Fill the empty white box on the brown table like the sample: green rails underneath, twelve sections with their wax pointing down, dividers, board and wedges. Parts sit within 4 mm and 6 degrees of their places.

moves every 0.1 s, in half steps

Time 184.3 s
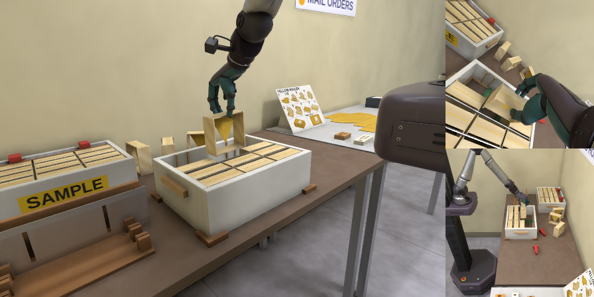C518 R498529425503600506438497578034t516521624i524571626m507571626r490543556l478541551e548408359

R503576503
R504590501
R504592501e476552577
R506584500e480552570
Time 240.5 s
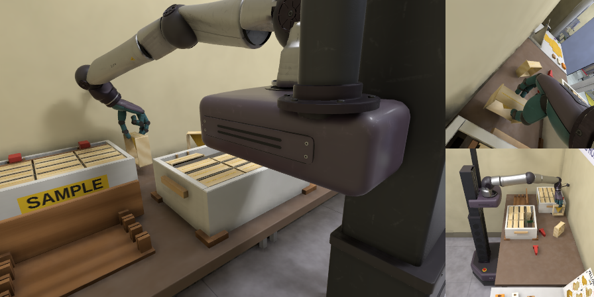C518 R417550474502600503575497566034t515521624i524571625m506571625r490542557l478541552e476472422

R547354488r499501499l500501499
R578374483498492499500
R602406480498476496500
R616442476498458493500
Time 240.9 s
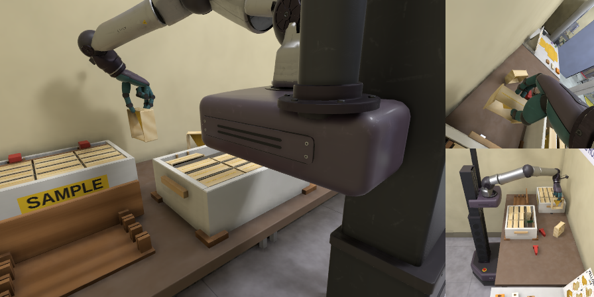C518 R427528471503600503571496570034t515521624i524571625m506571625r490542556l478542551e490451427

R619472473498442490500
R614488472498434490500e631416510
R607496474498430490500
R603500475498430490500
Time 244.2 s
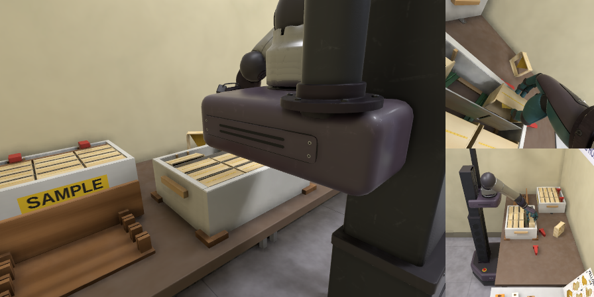C518 R507551455514598515439497579034t514522624i524571625m506571626r490543556l478542551e583441418

R506528502493500505500
R513518509485500508500
R517512514478502513500
R519510514475502513500
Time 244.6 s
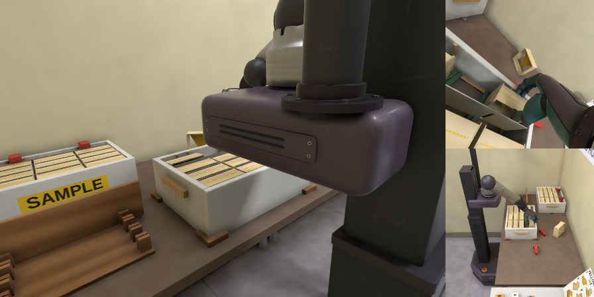C518 R508556456510599508439500579034t514521624i524571625m506571625r490543556l478542551e585443418

R520508507479502509500
R521508500483502504500
R522508490e497484492
R520506483493500499500e506494490
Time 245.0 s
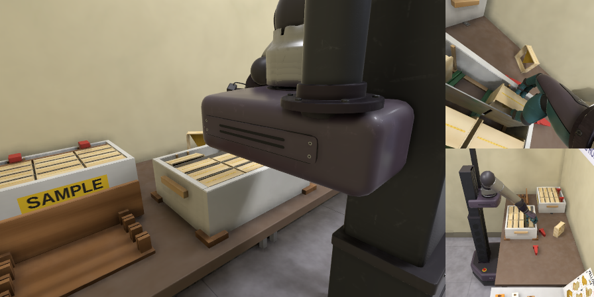C518 R511556456506600498439505579034t514521625i524570625m506570625r490543556l478542551e583438416

R520508480493500496500e494486495
R513502485490500494500e469470499
R508504491491502495500e468474504
R507504495494502498500
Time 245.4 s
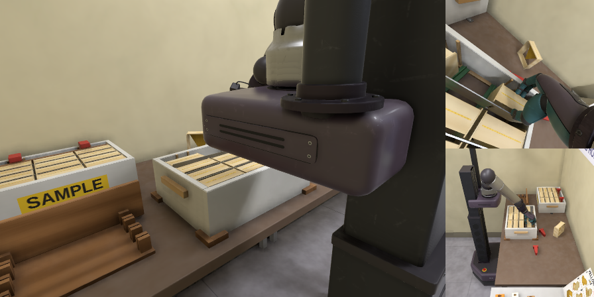C518 R514557453508599493440510579028t514526624i524569625m506569625r490543556l478542551e580434415

R503504497t502509498i499495499m500494498
Rt502509498i499495499m500493498
Rm500494499
Rt501510498
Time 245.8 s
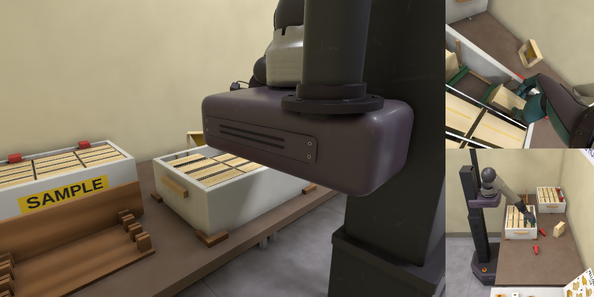C518 R514557453508599492440511579027t515525624i523567625m506568625r490543556l478542551e579433415

hold
hold
R488508511512498510500t501506499i500498500m500498500
R475510523523498520500t500501500i500499500m500499500
R476508524521500521500t500498500i500502500m500502500
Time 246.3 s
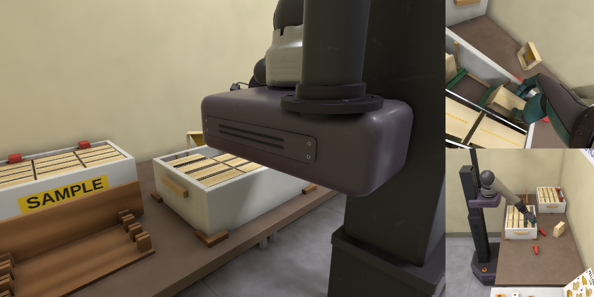C518 R512557455504600497439505579029t513522624i523567625m506567625r490543556l478542551e585439415

R484510518515500513500t502499500i500505500m500505500
Rt503499500i500510500m500510500r500499502l500499501
R495514506t503502500m500509500r500498504l501498503
Rt503504500m500510501r500497505l501498506
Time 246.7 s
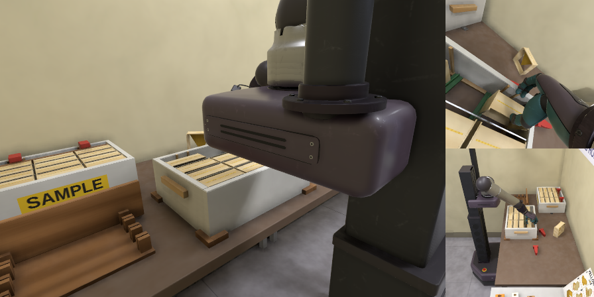C518 R511557457500600502439498580046t513512624i523573625m506572624r490542558l478541552e590445414

Ri500506501m501509501r500499506l500500504
Rt504506500i501506501m501509501l500499503
Ri501507501m501510501r500500504l500500502
Rt504507501i501508501m501510502r500500502
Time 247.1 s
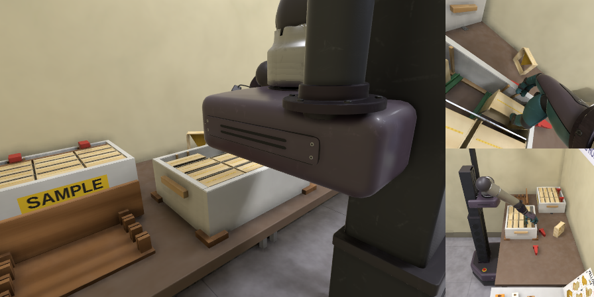C518 R511557457500600502439498579047t513513624i523574625m506575624r490541564l478539557e591445414

Rt505507501i501508501m501510502r500500502l501500502
R500514497t505508501i501509501m500510502
R509512484503498505500i501509500m500510502
R513512479t505507500
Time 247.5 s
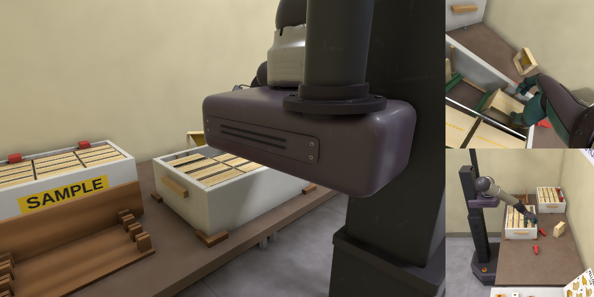C518 R512556456499600503439497579047t514517624i524579626m507580625r490541566l479539559e592445413

R509512484i500506500
Rt505500501i499497500m500502501
R498512493t505497501i499495500m500499500
Rt505494502i500495500m500497500
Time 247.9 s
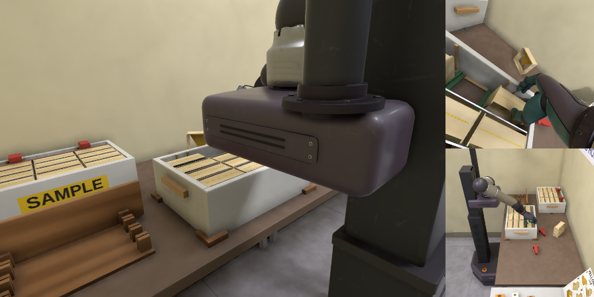C518 R513556454498600504439496579044t515524624i524581626m506586626r490541566l479539559e595447411

Rt505493502i500497500m500495500
Rt505491502m500495500
R498516496t505489502m500495500
R498520496t505488501m500497499e520540501
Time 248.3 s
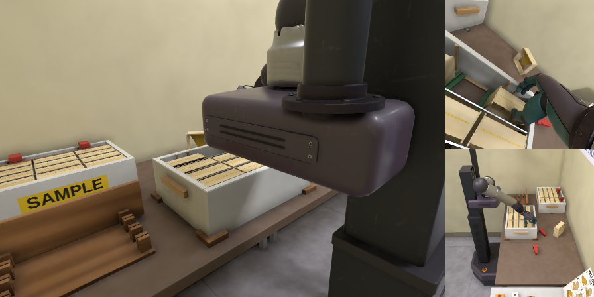C518 R513556454498600504439496579041t514522624i524578626m506580626r490541566l479539559e595446411

Rt506488501m500498499
Rt506488501
Rt507490501
Rt507492501
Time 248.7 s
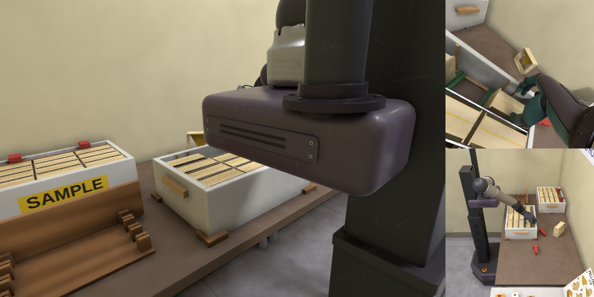C518 R513557454498600503438497579051t514512624i524578626m506578625r490541566l479539559e595447411

Rt507496501
Rt507501501
Rt507503502
Rt502505501i500495500m500495500
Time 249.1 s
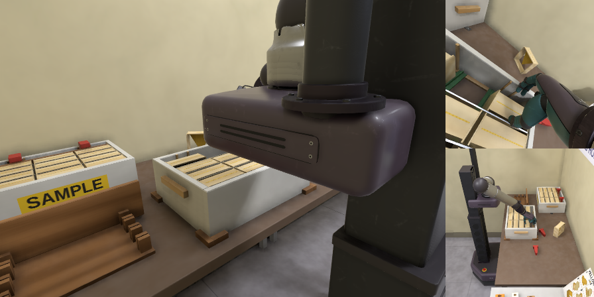C518 R513557454499600503438497579055t514508624i524578626m506578625r490541566l479539559e594446411

Rt501506500
Rt501504500i500494500m500495500
Rt502505500i500494500m500495500
Rt502506501i500494500m500495500
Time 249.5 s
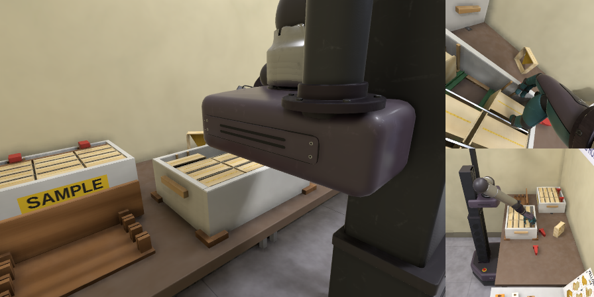C518 R513557454499600502439497579047t513509624i524571626m506572625r490541566l479539559e594447411

Ri500494500m500495500
Rt503506501i500494500m500495500
Rt503506501i500494500m500495500
Rt503505501i500494500m500495500
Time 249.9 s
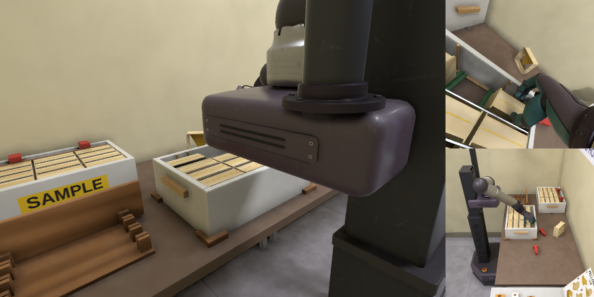C518 R513557454499600503439497579032t512516624i524563626m506565625r490541566l479539559e594447411

Rt503504501i500494500m500495500
Rt502498501i500499500m500495500
Rt502500501i499496499m500499500
Rt503504500i499494498m500498498r500500499
